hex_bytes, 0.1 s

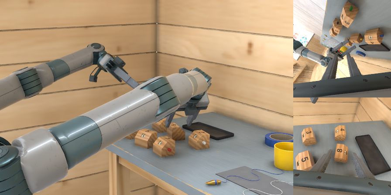R 114 473 1682, -18 71 68, 97 0 26, 70. L -33 362 1765, 66 40 -64, 38 56 74, 30. Camera 539, 0 22 98, 100 0 0

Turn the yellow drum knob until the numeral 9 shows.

7AA8028568048067EE7407FB8057FF800800800C3E
